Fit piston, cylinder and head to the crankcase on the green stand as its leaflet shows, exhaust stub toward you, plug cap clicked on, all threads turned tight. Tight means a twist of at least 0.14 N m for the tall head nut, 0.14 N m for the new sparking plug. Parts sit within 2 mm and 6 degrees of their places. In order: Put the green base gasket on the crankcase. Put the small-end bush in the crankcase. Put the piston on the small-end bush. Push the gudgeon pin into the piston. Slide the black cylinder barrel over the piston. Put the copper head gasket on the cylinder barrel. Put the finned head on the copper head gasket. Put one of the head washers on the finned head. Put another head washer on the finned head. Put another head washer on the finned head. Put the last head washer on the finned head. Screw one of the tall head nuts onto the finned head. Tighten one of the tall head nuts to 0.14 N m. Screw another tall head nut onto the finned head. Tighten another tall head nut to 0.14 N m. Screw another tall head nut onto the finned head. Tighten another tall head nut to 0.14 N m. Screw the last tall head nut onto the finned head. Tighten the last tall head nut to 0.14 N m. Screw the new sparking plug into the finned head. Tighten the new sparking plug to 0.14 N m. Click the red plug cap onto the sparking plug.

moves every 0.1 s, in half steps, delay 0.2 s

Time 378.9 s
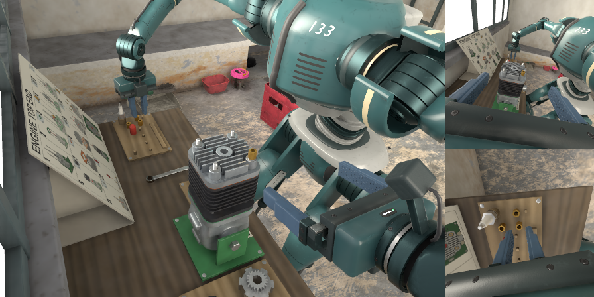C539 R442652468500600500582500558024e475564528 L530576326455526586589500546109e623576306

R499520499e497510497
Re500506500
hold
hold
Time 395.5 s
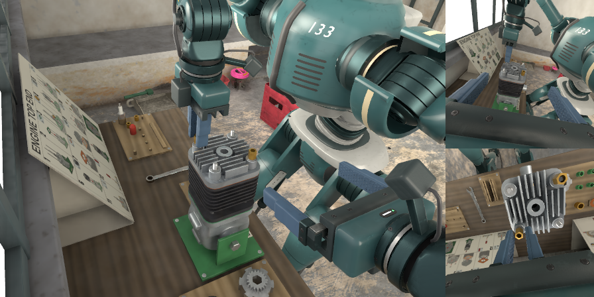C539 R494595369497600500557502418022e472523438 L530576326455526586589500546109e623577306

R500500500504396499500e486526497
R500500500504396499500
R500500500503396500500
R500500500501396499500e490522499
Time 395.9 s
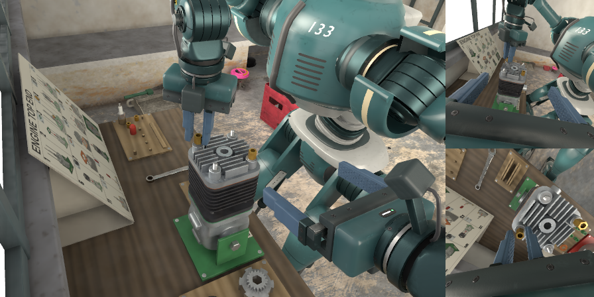C539 R494595369498600500599502484022e468530438 L530576326455526586589500546109e623577306

R500500500503396497500
R500500500503394500500
R500500500503394500500e492520497
R500500500503396500500
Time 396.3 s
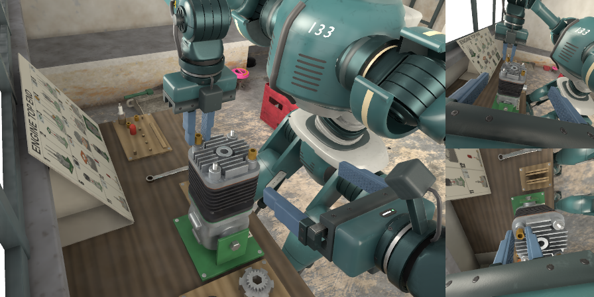C539 R494595369498600500580502560022e466535438 L530576326455526586589500546109e623577306

R500500500503396497500
R500502500503396497500e494518497
R500500500503396500500
R503500500503394500500
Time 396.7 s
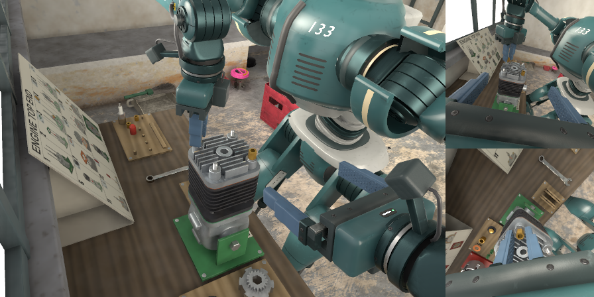C539 R494595369498600500512500599022e464541438 L530576326455526586589500546109e623576306

R501502501503394497500e496518499
R500500500501396499500
R500498500503396500500
R500500500503402500500
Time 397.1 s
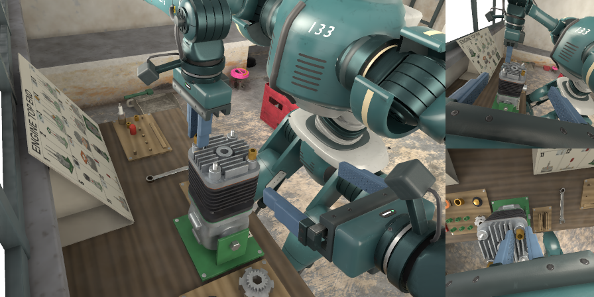C539 R494596369498600500437498577022e463544437 L530576326455526586589500546109e623577306

R500502500501438499500e499506499
hold
R500500500500498500500
hold
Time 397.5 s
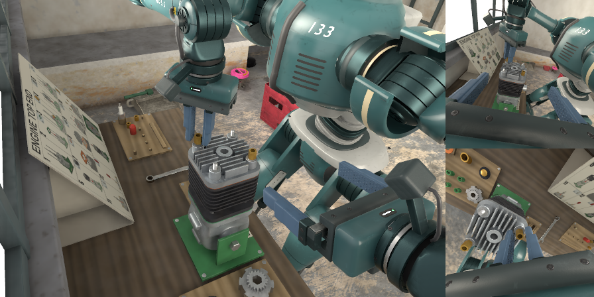C539 R494595369498600500405498531022e462547437 L530576326455526586589500546109e623577306

R500500500500500500487
hold
hold
hold
hold
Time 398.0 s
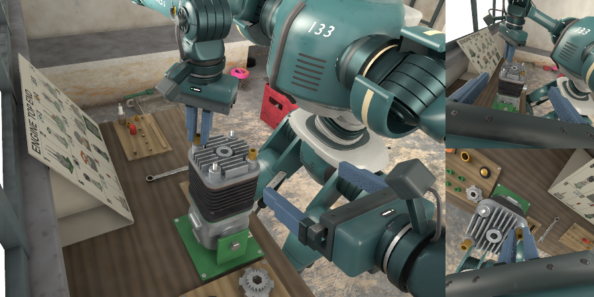C539 R494595369498600500405498531013e462547437 L530576326455526586589500546109e623577306

hold
R500500500500524500500
R500500500499568501500
R500500500497596503500e504482501
R500500500497602503500
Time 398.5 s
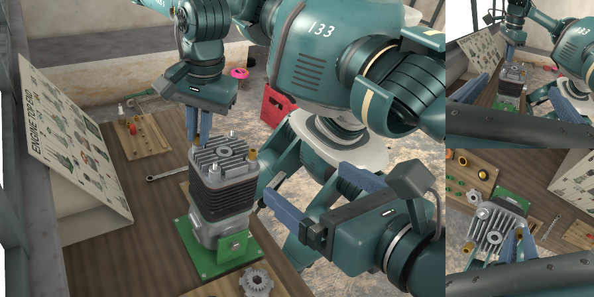C539 R494595369498600500410498544013e462547437 L530576326455526586589500546109e623577306

R499500499497604503500
R499500499497604503500e507478501
R499500499497606503500
R499500499497606503500
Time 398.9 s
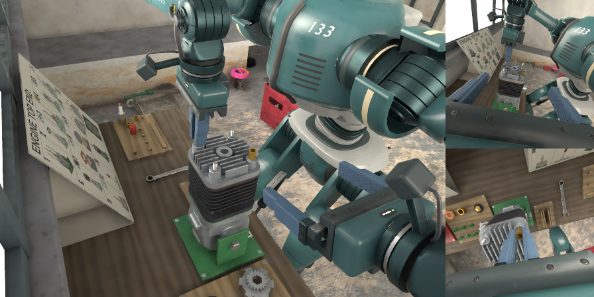C539 R494596369498600500468499595013e463544437 L530576326455526586589500546109e623577306

R499500499499606501500e507476501
R499500499497604503500
R499500499497604503500
R499500499497604503500e511474503
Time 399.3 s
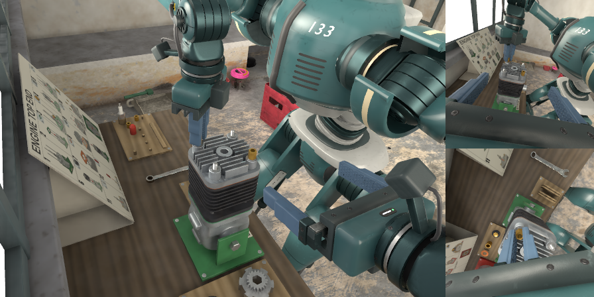C539 R494596369498600500547500588013e464539438 L530576326455526586589500546109e623576306

R499500499497606503500
R499500499497606503500
R499500499496604504500e513472504
R499500499496604504500
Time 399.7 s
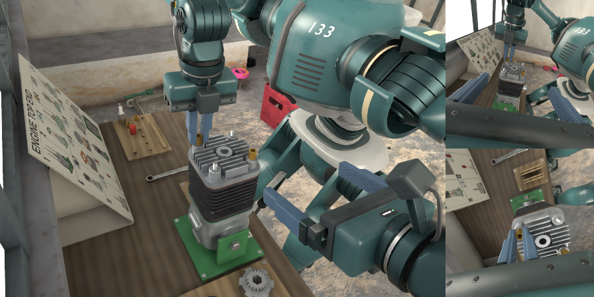C539 R494596369498600501596501528013e466534438 L530576326455526586589500546109e623577306

R499500499496604504500e516470501
R499500499497604503500
R499500499497606503500e520468500
R499500499497604503500
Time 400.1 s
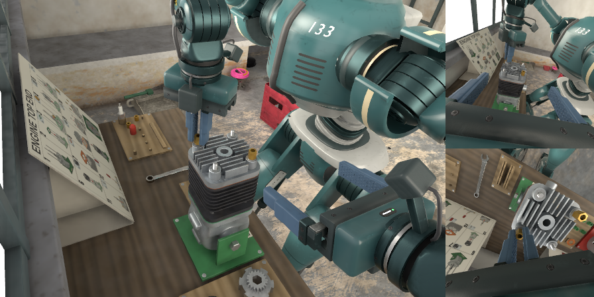C539 R494596369498600500587502451013e469529438 L530576326455526586589500546109e623577306

R499500499499604504500e525468500
R499500499499604504500
R499500499499604504500
R499500499499604504500e531466497
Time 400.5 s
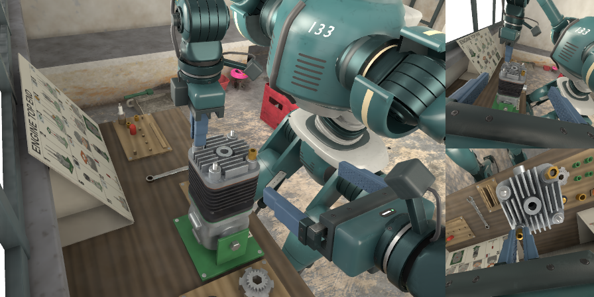C539 R494596369499600500524501403013e473523438 L530576326455526586589500546109e623577306

R499500499499604504500
R500500500499604504500e535466496
R500500500497582503500
R500500500499540501500
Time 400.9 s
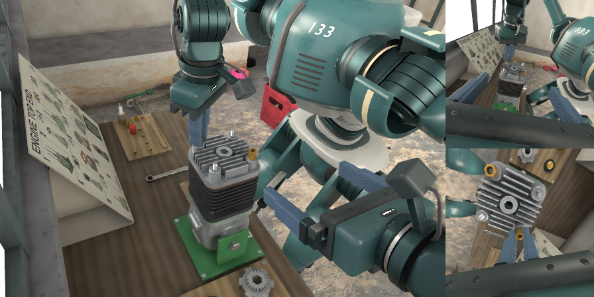C539 R494596369498600500448499415013e479516438 L530576326455526586589500546109e623577306

hold
hold
R499500499500500500510
R499500499500500500509
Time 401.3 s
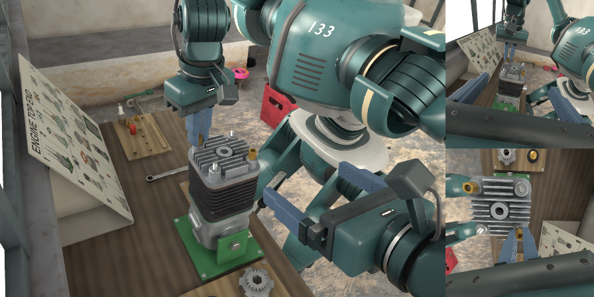C539 R494596369498600500426499433013e482513437 L530576326455526586589500546109e623577306

hold
hold
R501500501500492500500
R501500501500454500500
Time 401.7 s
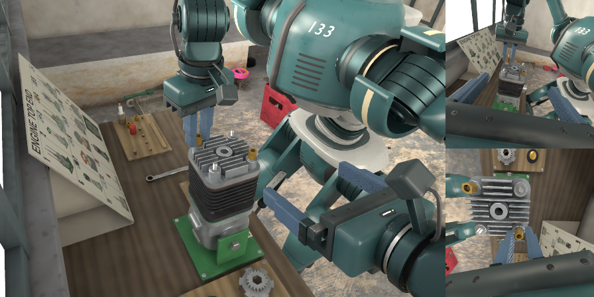C539 R494596369498600500426499433022e482513437 L530576326455526586589500546109e623577306

R500500500501414499500e477520503
R499500499501400499500
R500500500503396500500
R500500500503394500500e473530501
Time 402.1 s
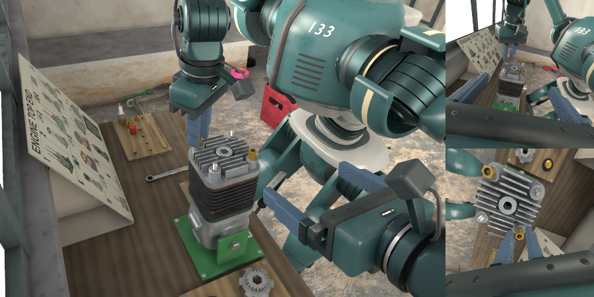C539 R494596369498600500462499407022e479515438 L530576326455526586589500546109e623577306

R500500500503394497500
R500500500503396497500
R500500500501396499500e480526500
R500500500503396500500
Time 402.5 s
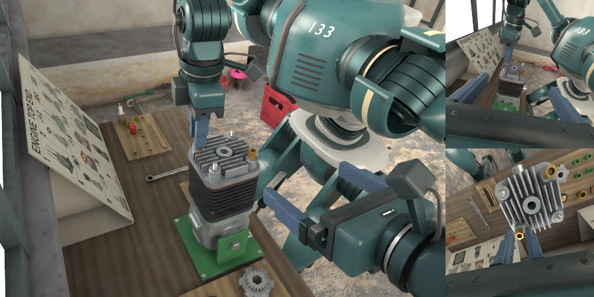C539 R494596369498600500540501409022e473522438 L530576326455526586589500546109e623577306

R500500500503396500500
R500502500503396497500e484528499
R500502500503396497500
R500500500503394500500e489524497
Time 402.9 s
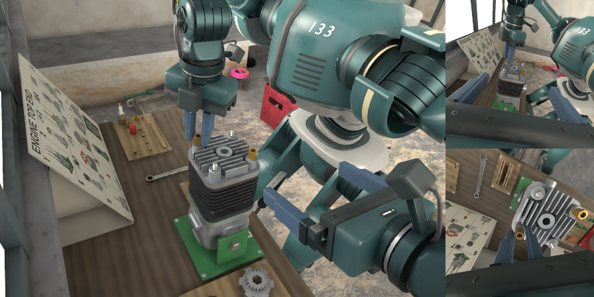C539 R494596369498600500594502465022e468529438 L530576326455526586589500546109e623576306

R500500500503394500500
R500500500501396499500e492520497
R500500500501396499500
R500500500503396500500
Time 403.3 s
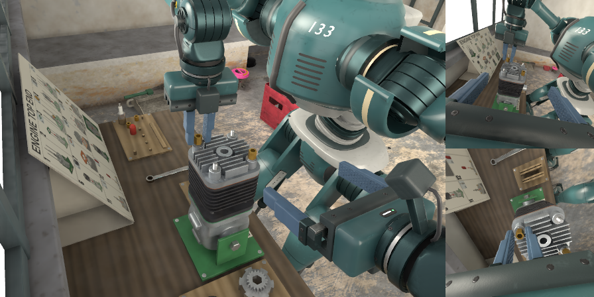C539 R494596369498600500590502544022e466535438 L530576326455526586589500546109e623576306

R500500500504394499500e494522494
R500500500504396499500
R500500500501394499500
R500500500501394499500e494516500
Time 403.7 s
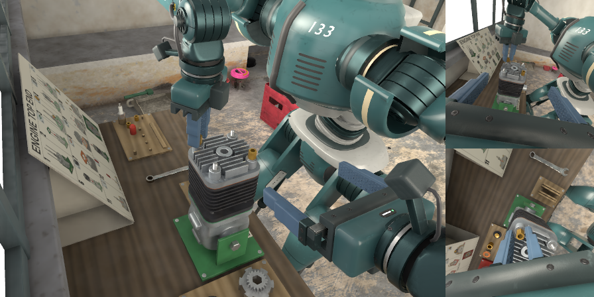C539 R494596369498600500531500595022e464540438 L530576326455526586589500546109e623577306

R500500500503394500500
R501500499503396500500
R500500500504396499500e497516497
R499500501504394499500
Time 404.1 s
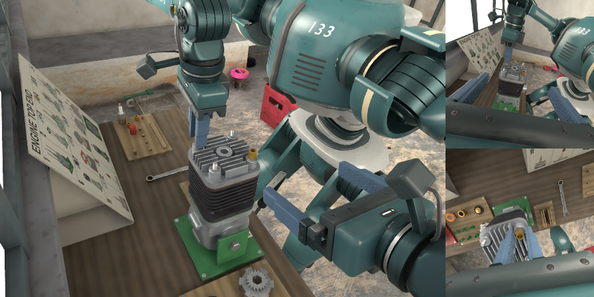C539 R494596369497600500452499588022e463544437 L530576326455526586589500546109e623577306

R500500500501402499500
R500500500501440499500
R500500500500480500500
hold
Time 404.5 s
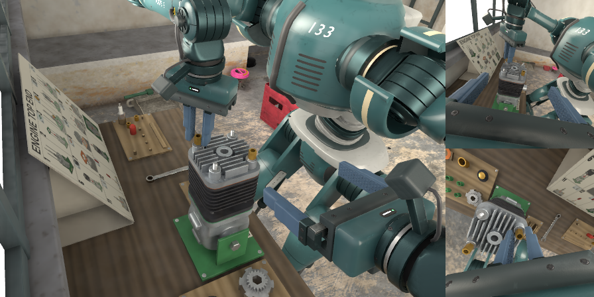C539 R494596369498600500406498533022e462548436 L530576326455526586589500546109e623577306

hold
R500500500500500500487
Re501492501
hold
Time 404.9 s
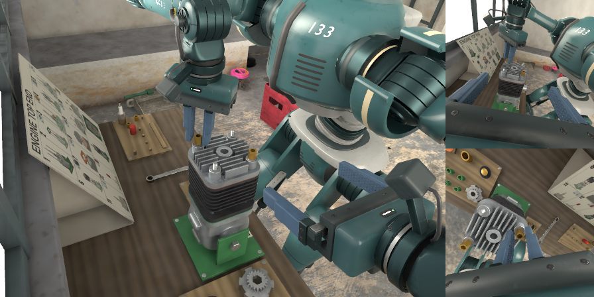C539 R494596369497600500405498530021e462548436 L530576326455526586589500546109e623577306

hold
R500500500500508500500
R500500500499546501500
R500500500499584501500
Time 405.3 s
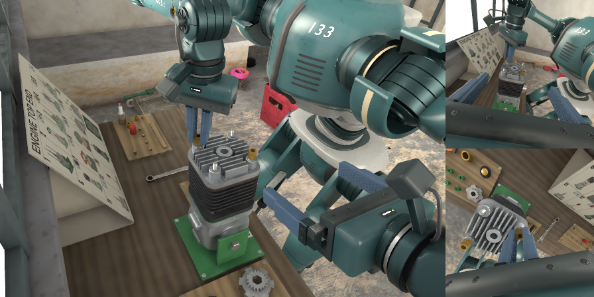C539 R494596369498600500405498530013e462547437 L530576326455526586589500546109e623577306

R500500500497600503500e503482503
R500500500497602503500
R500500500497606503500e506478503
R500500500499604501500
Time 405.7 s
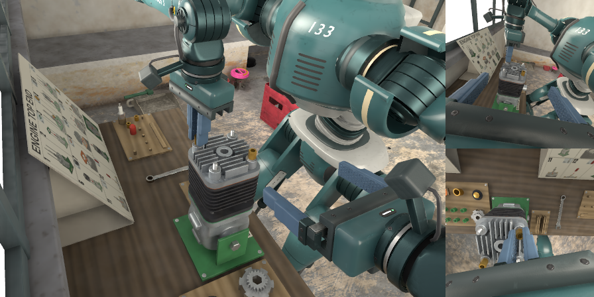C539 R494596369498600500441499580013e462546437 L529576326455526586589500546109e623577306

R500500500499604501500
R500500500497604503500e507478501
R500500500497606503500
R500500500497606503500e508476503
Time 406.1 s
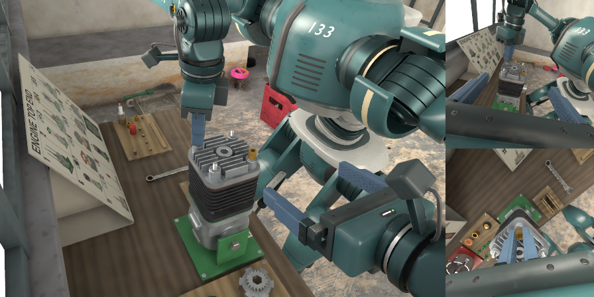C539 R494596369498600500516500599013e463542437 L530576326455526586589500546109e623577306

R499500499497604503500
R499500499497602503500e508476503
R499500499496604501500
R499500499496606501500e511474503
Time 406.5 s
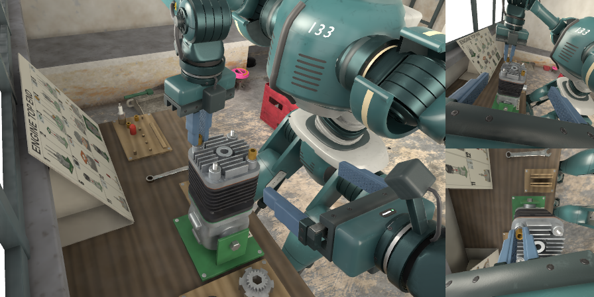C539 R494596369498600501582501557013e465537438 L530576326455526586589500546109e623577306

R499500499497606503500
R499500499497604503500
R499500499496604504500e516470501
R499500499496604504500
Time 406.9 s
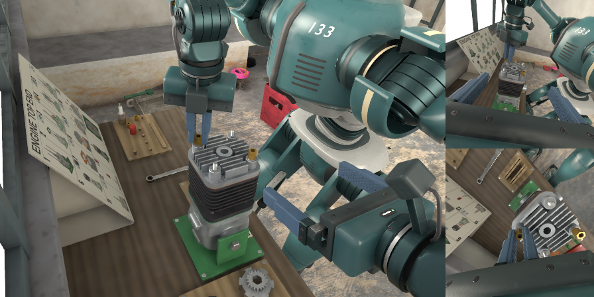C539 R494596369499600501598501480013e467532438 L530576326455526586589500546109e623577306

R499500499497604503500e520468500
R499500499499604504500
R499500499499604504500
R499500499497604503500e527468499
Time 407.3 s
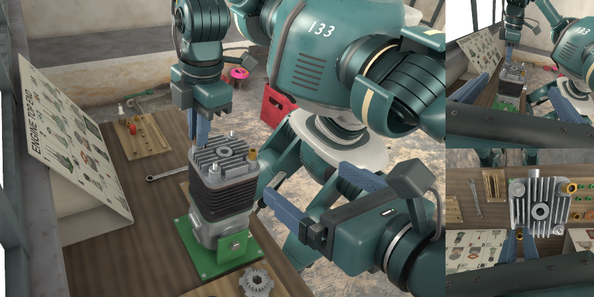C539 R494596369499600500554501416013e470526439 L530576326455526586589500546109e623576306

R499500499497604503500
R499500499499604504500
R500500500497604503500e533468496
R500500500497598503500
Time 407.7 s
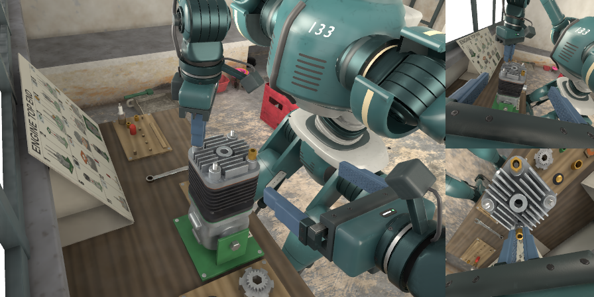C539 R494596369498600500478500402013e476519438 L530576326455526586589500546109e623577306

R500500500499560501500
R500500500500520500500
hold
R500500500500500500500
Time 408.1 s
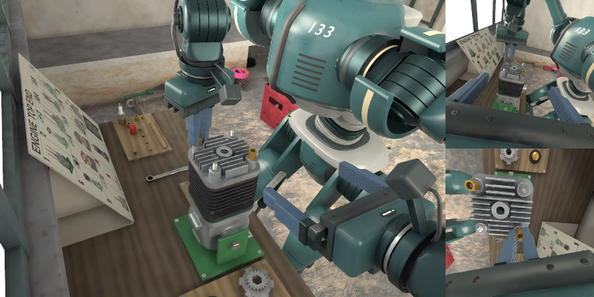C539 R494596369498600500429499430013e481514438 L530576326455526586589500546109e623577306

R500500500500500500510
R500500500500500500509
hold
hold
R500500500500492500500
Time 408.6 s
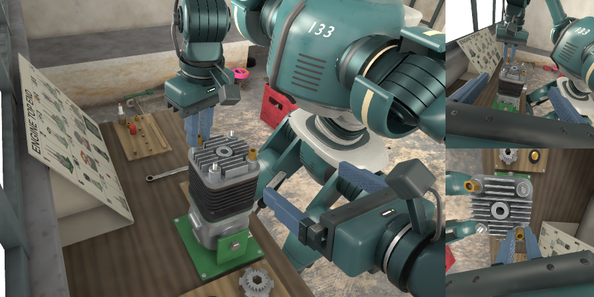C539 R494596369498600500428499430022e481514438 L530576326455526586589500546109e623577306

R500500500500456500500e490508501
R500500500501416499500
R499500501503398500500
R497502500503396500500e473528501
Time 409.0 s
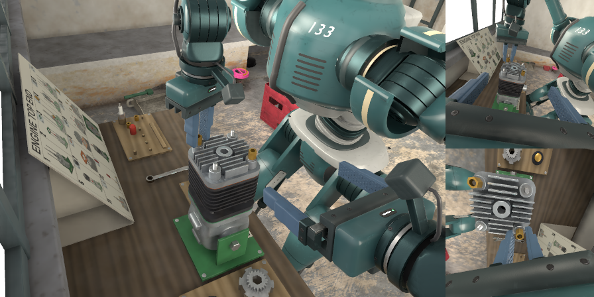C539 R494596369498600500439498420022e480515438 L530576326455526586589500546109e623577306

R500502500503396497500
R501500499503394497500e477530500
R499500499501396499500
R500500500503396500500
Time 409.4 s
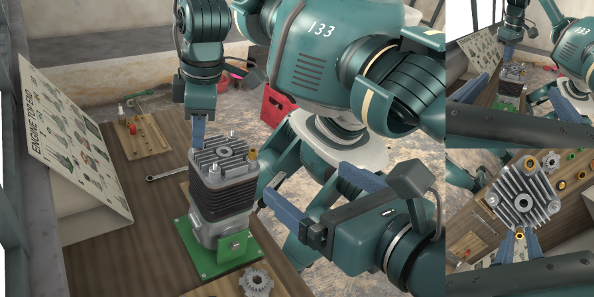C539 R494596369498600500514500401022e473522438 L530576326455526586589500546109e623576306

R500500500503396500500e484524499
R500500500503396497500
R500500500504396499500
R500500500503396500500e489524497
